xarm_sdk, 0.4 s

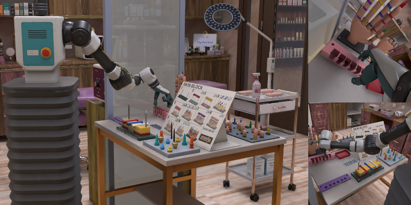R 463 -615 81, -5 -1 -100, 35 -94 -1, 69, tips 15 5 125, 23 89 125, 6 89 125, -10 40 66, -22 39 60. Base. Camera -2044 -404 588, 98 -6 -19, -6 -100 0
arm.set_servo_cartesian([463.2, -615.4, 80.9, -179.2, 3.0, 20.6])
arm.set_gripper_position(608)
arm.move_thumb(14.9, 5.2, 124.7)
arm.move_index(23.5, 89.0, 125.5)
arm.move_middle(6.3, 89.0, 125.3)
arm.move_ring(-9.8, 40.5, 66.3)
arm.move_little(-21.5, 39.2, 59.9)
base.move(0.0, 0.0, 0.0)

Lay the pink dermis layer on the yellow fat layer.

arm.set_servo_cartesian([496.7, -628.3, 78.1, -179.9, 0.1, 20.1])
arm.set_gripper_position(612)
arm.move_thumb(15.1, 5.3, 124.7)
arm.move_index(23.4, 88.9, 124.7)
arm.move_middle(6.3, 89.1, 125.3)
arm.move_ring(-9.8, 40.6, 66.3)
arm.move_little(-21.8, 39.3, 59.5)
